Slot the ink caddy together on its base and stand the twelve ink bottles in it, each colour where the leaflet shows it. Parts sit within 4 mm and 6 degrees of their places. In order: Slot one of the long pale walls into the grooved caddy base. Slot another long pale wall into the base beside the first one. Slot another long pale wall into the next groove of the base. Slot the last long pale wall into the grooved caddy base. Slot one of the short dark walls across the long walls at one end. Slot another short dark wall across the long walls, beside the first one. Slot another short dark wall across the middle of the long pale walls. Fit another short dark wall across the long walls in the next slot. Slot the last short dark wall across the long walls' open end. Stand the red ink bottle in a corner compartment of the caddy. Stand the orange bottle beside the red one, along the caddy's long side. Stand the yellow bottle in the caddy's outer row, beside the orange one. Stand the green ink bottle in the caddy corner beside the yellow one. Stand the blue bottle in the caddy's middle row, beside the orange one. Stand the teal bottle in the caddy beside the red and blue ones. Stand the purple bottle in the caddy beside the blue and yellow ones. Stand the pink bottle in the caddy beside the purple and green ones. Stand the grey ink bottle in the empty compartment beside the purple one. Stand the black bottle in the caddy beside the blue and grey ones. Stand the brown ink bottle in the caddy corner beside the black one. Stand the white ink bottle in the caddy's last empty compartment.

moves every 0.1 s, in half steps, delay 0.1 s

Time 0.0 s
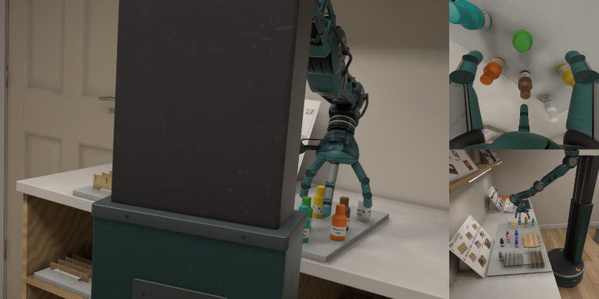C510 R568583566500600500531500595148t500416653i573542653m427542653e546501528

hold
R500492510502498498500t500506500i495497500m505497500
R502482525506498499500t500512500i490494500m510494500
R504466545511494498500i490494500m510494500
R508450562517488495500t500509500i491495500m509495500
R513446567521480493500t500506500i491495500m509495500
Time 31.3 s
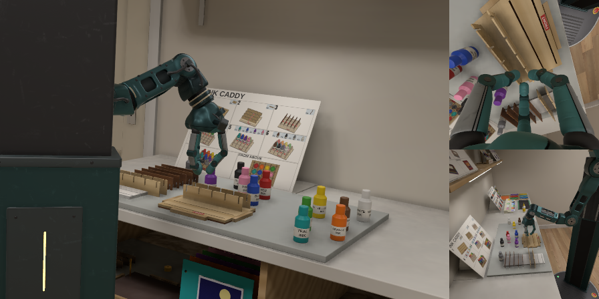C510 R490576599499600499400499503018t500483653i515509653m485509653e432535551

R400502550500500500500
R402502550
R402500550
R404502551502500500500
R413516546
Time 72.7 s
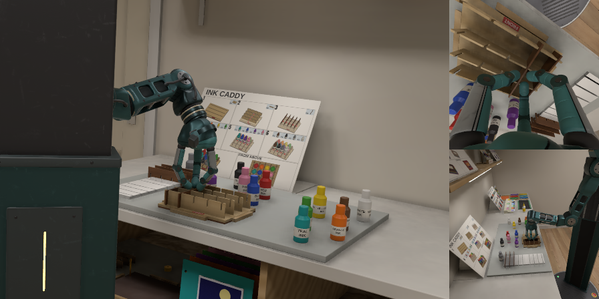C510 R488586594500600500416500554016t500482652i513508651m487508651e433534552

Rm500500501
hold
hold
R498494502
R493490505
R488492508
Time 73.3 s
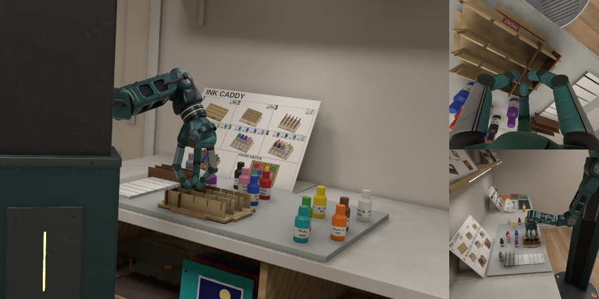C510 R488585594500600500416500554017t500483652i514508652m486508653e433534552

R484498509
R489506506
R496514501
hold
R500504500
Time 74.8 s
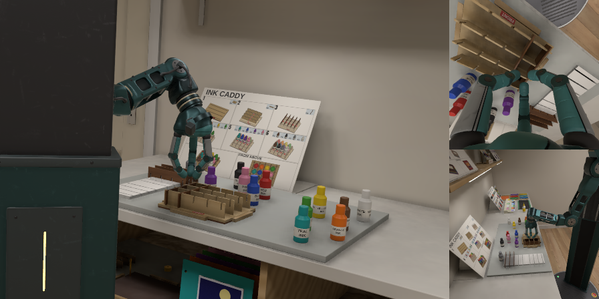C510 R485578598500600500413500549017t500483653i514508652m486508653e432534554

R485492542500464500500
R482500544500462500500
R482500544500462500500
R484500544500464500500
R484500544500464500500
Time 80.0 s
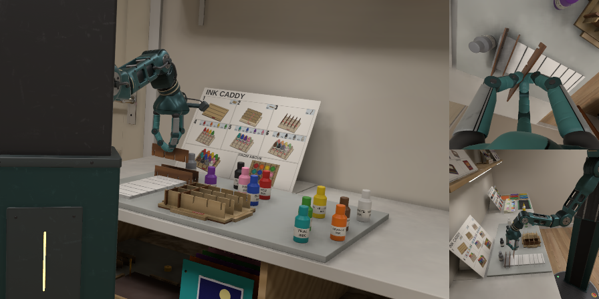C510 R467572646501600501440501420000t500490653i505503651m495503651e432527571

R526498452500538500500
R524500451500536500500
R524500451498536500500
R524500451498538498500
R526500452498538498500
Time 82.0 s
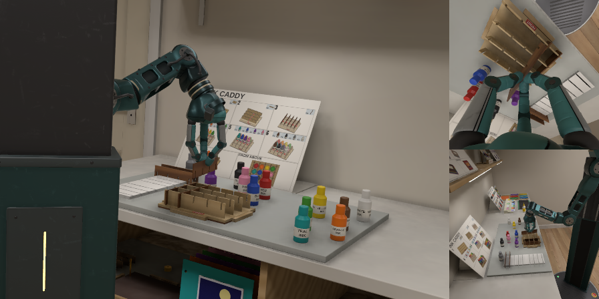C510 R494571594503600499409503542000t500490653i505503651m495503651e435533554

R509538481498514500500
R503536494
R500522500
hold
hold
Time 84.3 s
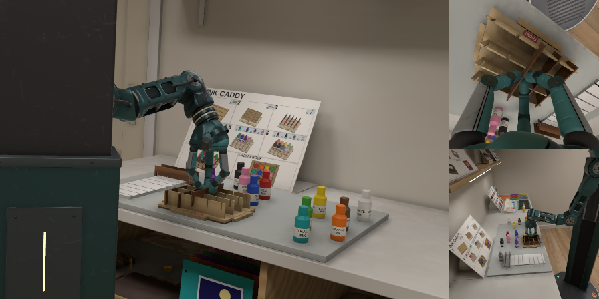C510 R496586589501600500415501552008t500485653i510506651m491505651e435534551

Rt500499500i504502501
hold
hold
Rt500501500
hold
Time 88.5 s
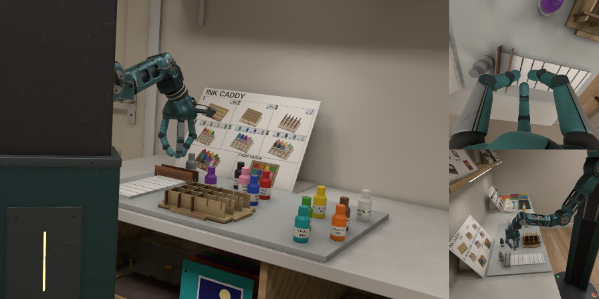C510 R472577646500600500428500431017t500483653i514508652m485509653e434526573

R481520550500466500500
R482536544500470500500
R489542529502480500500
R496538511502490500500
R500526502
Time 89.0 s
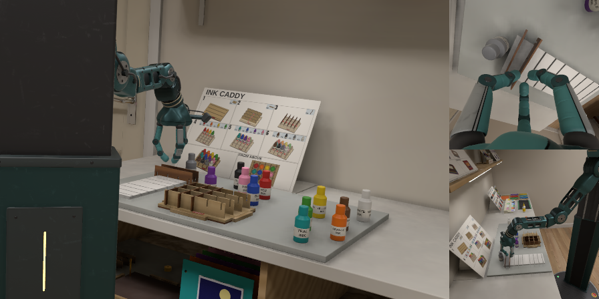C510 R468584657500600499447500415017t500483653i514508652m485509653e435521580

hold
hold
hold
hold
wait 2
R498510500
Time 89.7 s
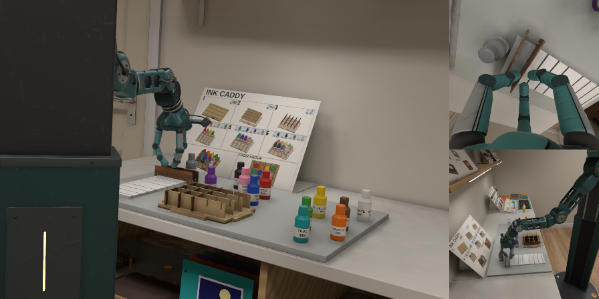C510 R469586657500600500448500415017t500483653i514508652m485509653e435521581

R498520500t500503500i498499501m503498500
R498524500t500506500i496498501m505497500
R498522500i496497500
R500514500t500506499i494497499m505497499
Ri494497499m505497499
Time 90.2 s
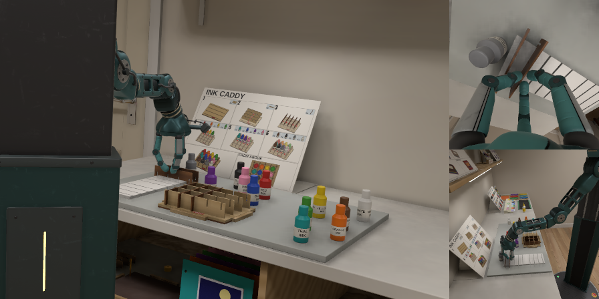C510 R468591657500600500448500415009t500488653i512507653m489507653e435520581

Rt500500499i499499500m505497500
Rm505497500
Rt500503499i497498499m502499499
Rt500515493i482490489m516491488
Rt500527484i469482475m529483474
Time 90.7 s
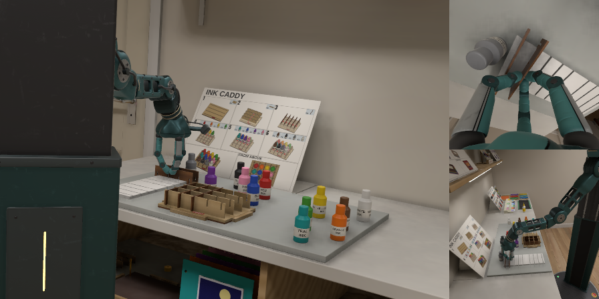C510 R468591657500600500448500415005t500487653i509505653m493504654e435520581

Rt500533476i464479463m536479462
Ri465480465m535480465
Ri465480464m535480464
R498496500m534480465
R500482500
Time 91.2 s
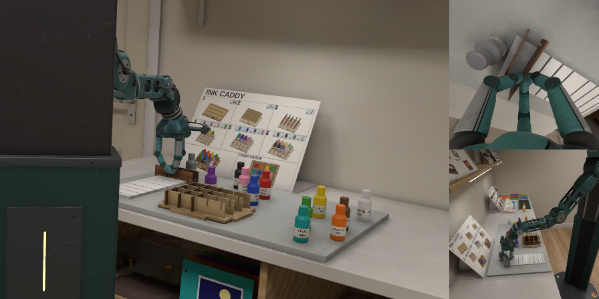C510 R468591657500600500448500415000t500490652i505503651m495503651e435520581

R500462500
R500436498
R501420494500502500500
R512424478500514500500
R523440457498526500500
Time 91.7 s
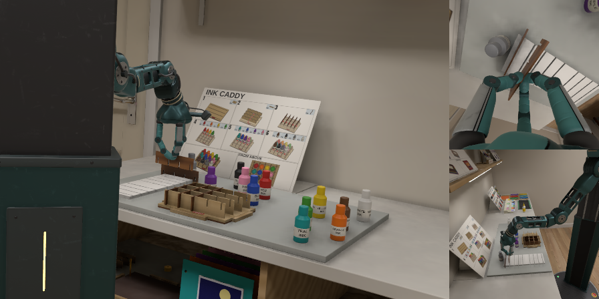C510 R468579656500600500447501415000t500490652i505503651m495503651e435522579

R529464446498534500500
R530486442498538500500
R530498442498538500500
R530500442500538500500
R530500442500538500500
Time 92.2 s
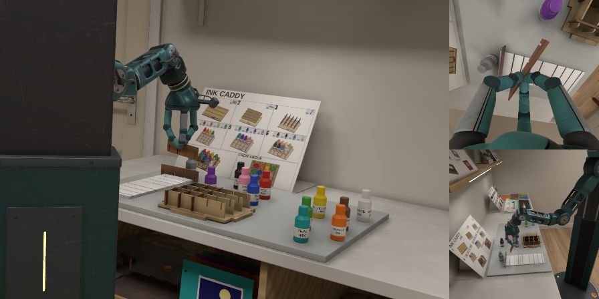C510 R475570643501600500425501434000t500490652i505503651m495503651e435526572

R532500441498538500500
R530500440498536498500
R530498442498536498500
R530498442498538500500
R532498443498538500500
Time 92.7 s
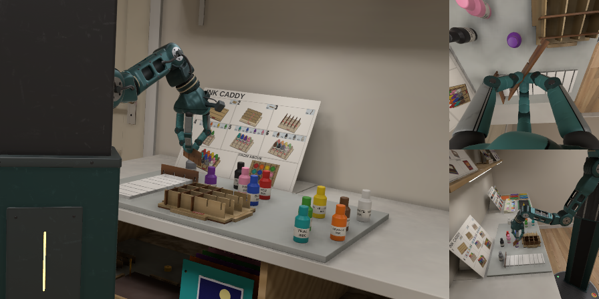C510 R483570627502600500407501463000t500490652i505503651m495503651e435530565

R532500443498536500500
R530498442498536498500
R530498442498538498500
R530500440500538498500
R530500442500536500500
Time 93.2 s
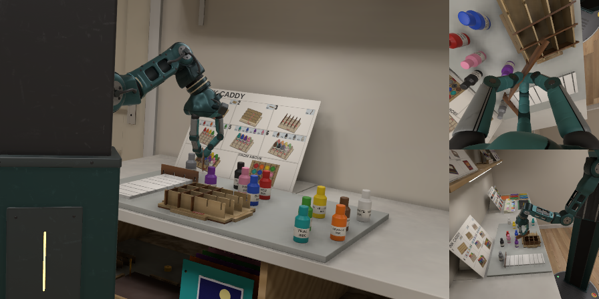C510 R492570612502600499400502497000t500490652i505503651m495503651e436531560

R530498442498536500500
R532498443498538500500
R532498443498538498500
R530498442498538498500
R530502444500536500500
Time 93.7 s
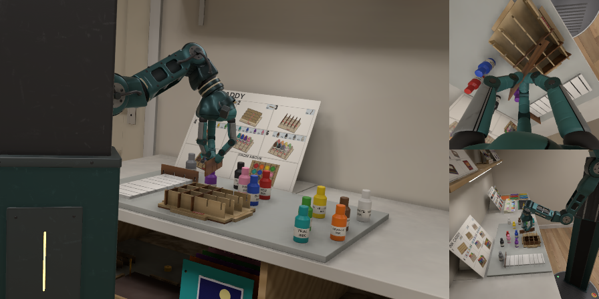C510 R500569596502600498405503531000t500490652i505503651m495503651e439532557

R524522451500530500500
R518540465498522500500
R509546481498512500500
R503538494
R500524500
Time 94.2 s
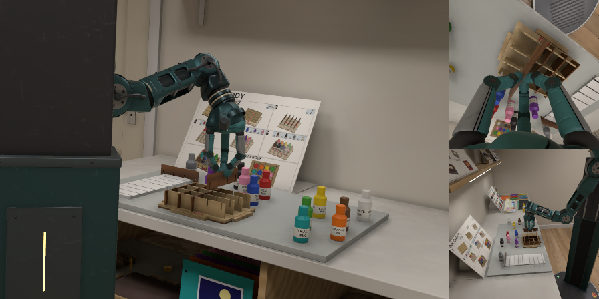C510 R505576585502600497415503552000t500490652i505503651m495503651e441532554

hold
hold
hold
hold
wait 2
R498504500502500502500
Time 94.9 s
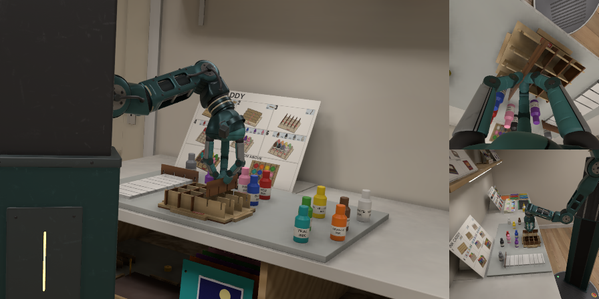C510 R505579586502600497415503553000t500490652i505503651m495503651e440532553

R498508500503500505500
R500514498
R500518500
R500522500
R500522500t500525484i472484475m528484475
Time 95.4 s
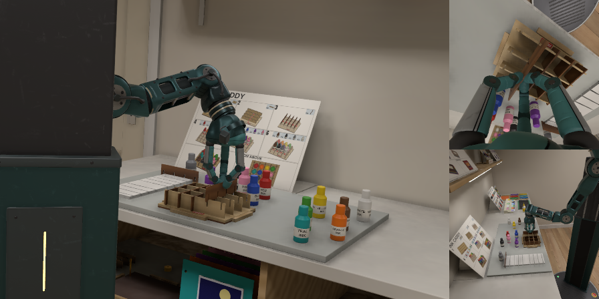C510 R505582585500600499415500553000t500490652i505503651m495503651e441532553

R500516500t500509495i489494493m511494493
R498510500t500499500i501500500m499500500
R500506500t500499500
R500504500t500499500i501501500m499501500
Rt500499499i501501499m499501499
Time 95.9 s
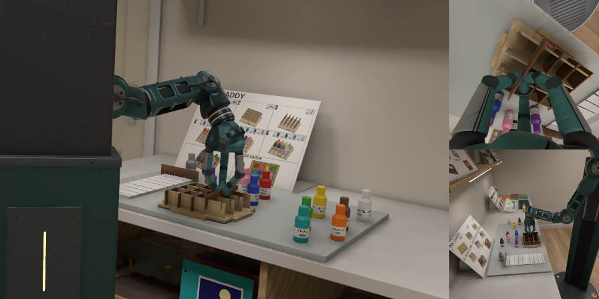C510 R505586585500600499415501553003t500487653i507504652m493504652e440532553

Rt500496499i505503500m495503500
Rt500495499i506503500m494503500
Ri506503501m494503501
Rt500499501
hold
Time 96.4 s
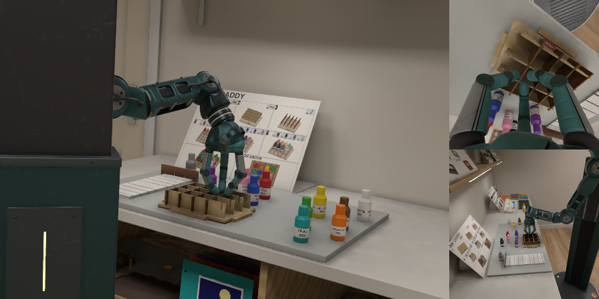C510 R505586585500600499415501553015t500482652i513507652m488507652e440532553

Rm497502501
Rt500501500
hold
hold
R494496497m497502502
R489492496
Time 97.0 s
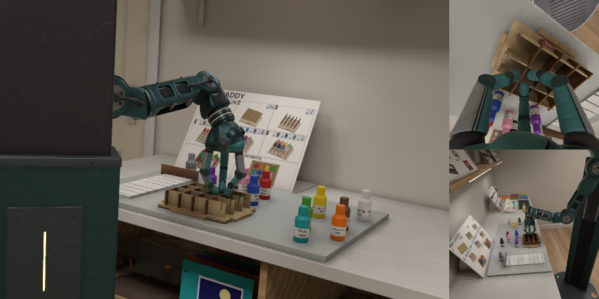C510 R505586585500600499415501553016t500483653i514508652m487508652e440532553

R484494499
R483500505m501500500
R489508506m501499499
R495512503
R500510500
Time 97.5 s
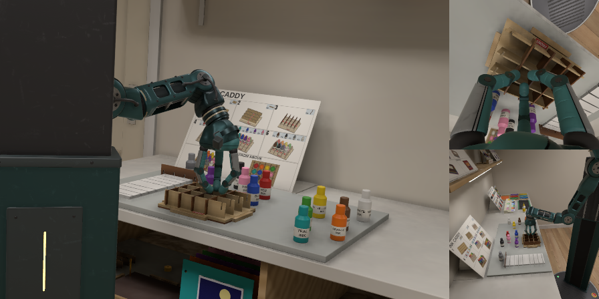C510 R502585586500600499415501552017t500483653i514508652m485509653e438533552

hold
hold
Ri501501500
hold
R500500500t500498501i501501501
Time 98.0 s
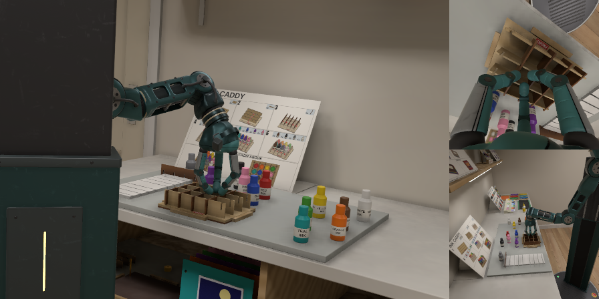C510 R502586586500600499415501553016t500484652i514508652m485508652e438533552

R498492500
R500478500
R499464504
R493456519500490500500t500501499
R484460536500478500500
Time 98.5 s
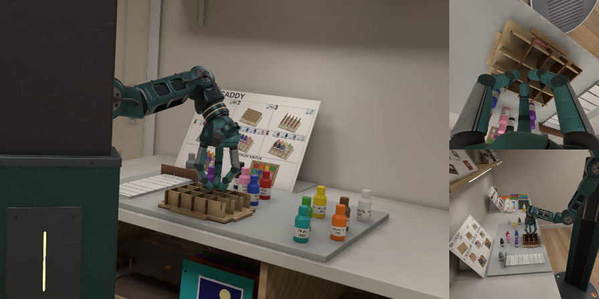C510 R502582586500600499415501553018t500482653i515509653m485508652e438533552

R477476553500470502500
R475492561500464502500
R475500565500462500500
R475500565502462500500
R473500564502464500500
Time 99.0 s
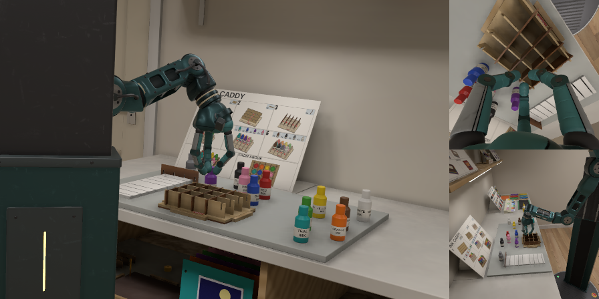C510 R496576599500600498404501528017t500484652i515509653m485508652e437532556

R473500564502464500500
R473500564502462500500
R475498565502462500500
R475500565502464500500
R475500565502464500500
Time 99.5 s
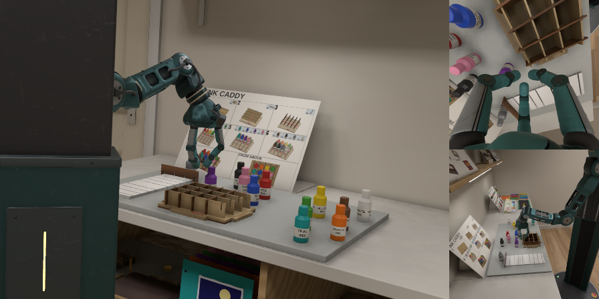C510 R489576616500600499400500494017t500484652i515509653m485508652e436531562

R473500564500462500500
R473500562500462500500
R473500564502464500500
R473500564502464500500
R475498565502462500500
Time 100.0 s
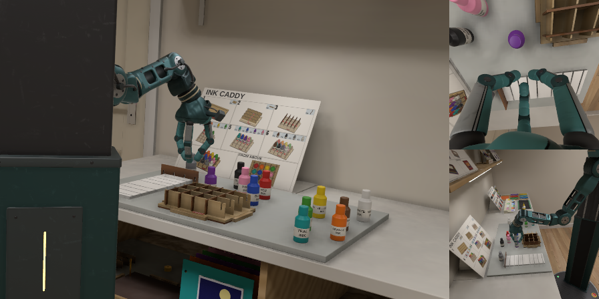C510 R483577633500600499408500461017t500484652i515509653m485508652e436527569

R475498565502462500500
R473500564502464500500
R473500562502464500500
R475502563502462500500
R475506563502464500500
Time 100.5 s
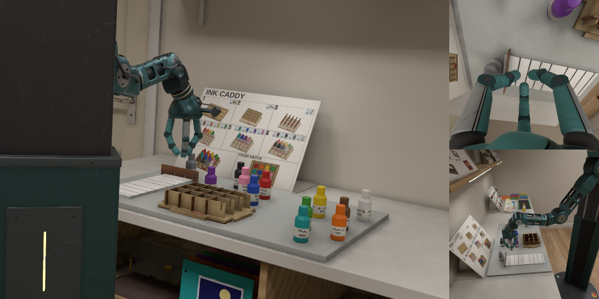C510 R476576651500600499426500432017t500484652i515509653m485508652e436522578

R476522557500468500500
R480538547500472500500
R489542529502482500500
R496536511
R500522502
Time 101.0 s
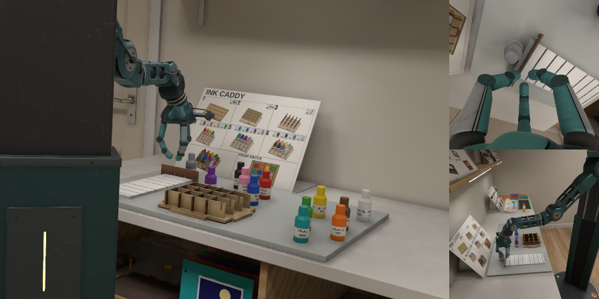C510 R470583664500600499447500415017t500484652i515509653m485508652e438514589

R500508500
hold
hold
hold
hold
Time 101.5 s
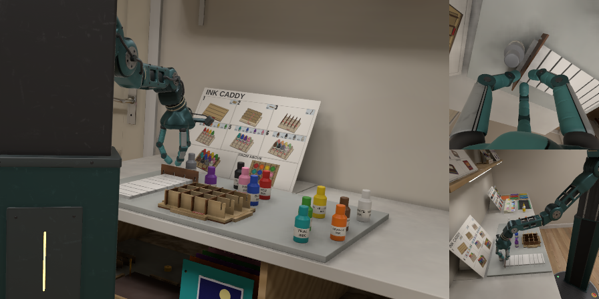C510 R470586664500600500447500415017t500484652i515509653m485508652e438513589

hold
R500510500
R500522500500498500500t500502500i497498499m502499500
R498526500t500504500i495497499m504498500
R500522500
R500512500t500504500i496498500m504498500
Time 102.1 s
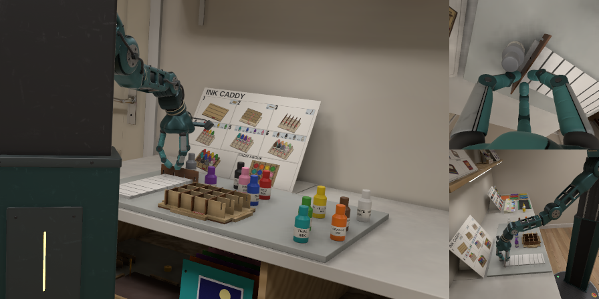C510 R470590664500600500448500415014t500485652i513507652m487508652e439512590

Rt500504500i496498500m504497500
Rt500504500i496498500m504497500
Rt500499500i495497500m502499500
Ri495497500m500500499
Rt500507496i492496495m508495495
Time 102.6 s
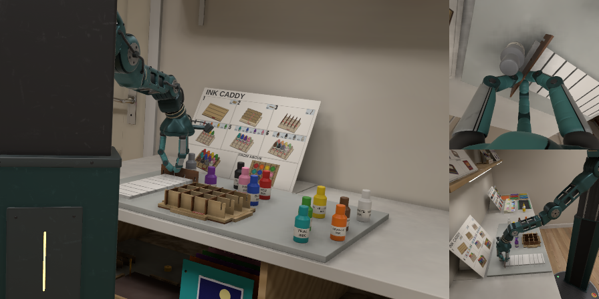C510 R470591664500600500448500415005t500488653i509505653m491505653e439511591

Rt500521489i478487482m523487483
Rt500531480i467481467m534480469
Rt500532477i465480463m536479465
Ri466480464
R500496500m534480466
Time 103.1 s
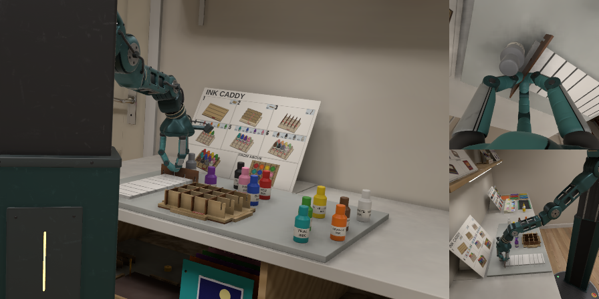C510 R470591664500600500448500415000t500490652i505503651m495503651e439511591

R500482500i466480465
R500462500
R500436500
R503418494500504500500
R513422474500514500500
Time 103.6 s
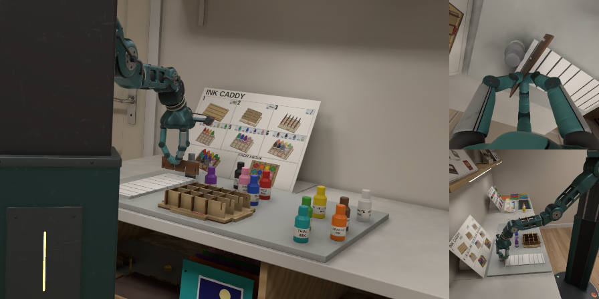C510 R470584664500600500448501415000t500490652i505503651m495503650e438514588

R524440451498526502500
R535466437498534500500
R538486433498538500500
R538498431498538500500
R538500433500538500500
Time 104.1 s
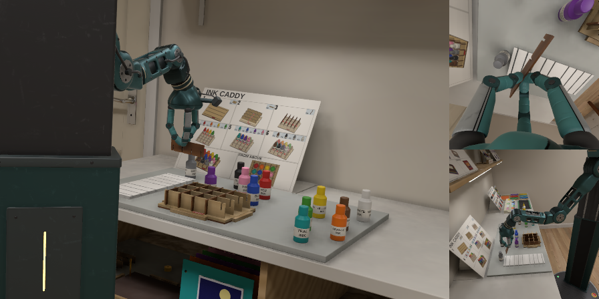C510 R477570652501600500430501429000t500490652i505503651m495503650e437521579

R538500433500538500500
R536500433498538500500
R536500431498538498500
R538500431498538498500
R538500431498538500500
